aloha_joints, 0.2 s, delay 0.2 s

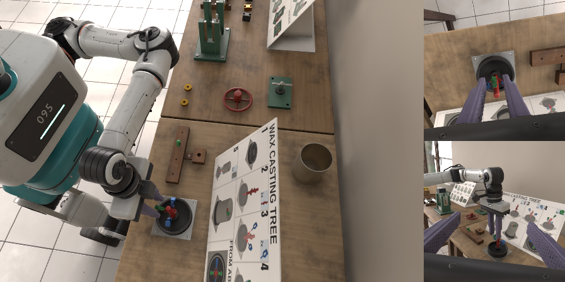R joints -10 30 81 137 -44 94 -17, 246 -292 295, 59 80 -7, 80 -59 -7, 128. L joints 102 -3 -88 85 -86 93 -83, 416 -88 117, 14 2 -99, -16 99 0, 32. Torso joints 247. Base. Camera 629 -199 794, -17 43 -88, 95 30 -4
[1.787, -0.048, -1.544, 1.487, -1.498, 1.618, -1.445, 0.25, -0.177, 0.532, 1.405, 2.384, -0.773, 1.643, -0.295, 1.00, 0.247, 0.000, 0.000, 0.000]

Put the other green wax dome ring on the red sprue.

[1.809, 0.026, -1.486, 1.526, -1.435, 1.644, -1.365, 0.25, -0.176, 0.533, 1.404, 2.385, -0.774, 1.642, -0.295, 1.00, 0.247, 0.000, 0.000, 0.000]
